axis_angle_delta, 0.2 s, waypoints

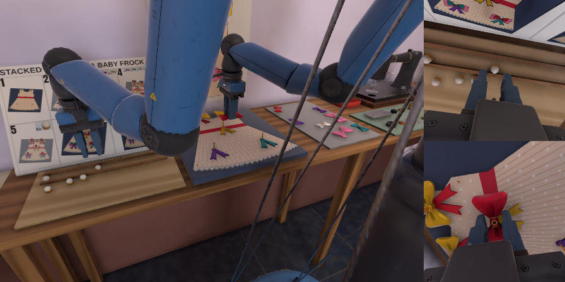R 484 -18 66, 0 0 -100, -100 3 0, 25. L 423 430 61, 0 -1 -100, -4 -100 1, 24. Base. Camera -182 334 389, 80 -33 -50, -39 -92 -1

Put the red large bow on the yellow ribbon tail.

right position: 0.1 2.8 -0.6; rotation: 0.76 -0.60 0.24 0.1; gripper: 0.0
left position: -0.1 0.0 0.0; rotation: 0.20 0.98 0.10 0.7
base: 0.0 0.0 0.0
